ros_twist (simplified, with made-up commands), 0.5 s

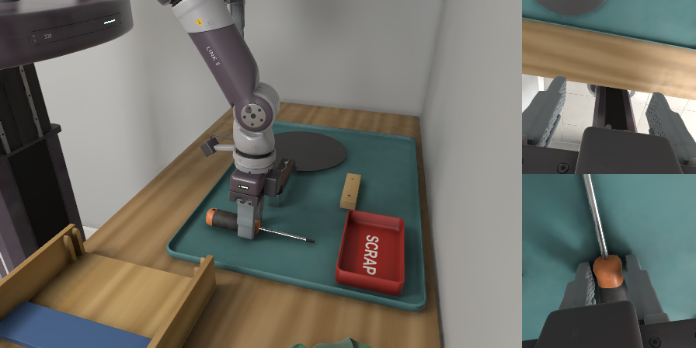R 519 -110 22, -6 0 -100, 0 -100 0, 34. L 392 132 294, -1 -1 -100, 0 -100 1, 83. Base. Camera 714 -661 456, -26 83 -49, 95 30 0

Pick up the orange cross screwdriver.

right_twist: {linear: {x: -0.011, y: 0.007, z: 0.115}, angular: {x: 0.07, y: 0.00, z: -0.14}}
right_gripper: {position: 0.000}
left_twist: {linear: {x: 0.006, y: -0.056, z: -0.019}, angular: {x: -0.47, y: -0.02, z: 0.00}}
left_gripper: {position: 0.060}
cmd_vel: {linear: {x: 0.000, y: 0.000}, angular: {z: 0.000}}
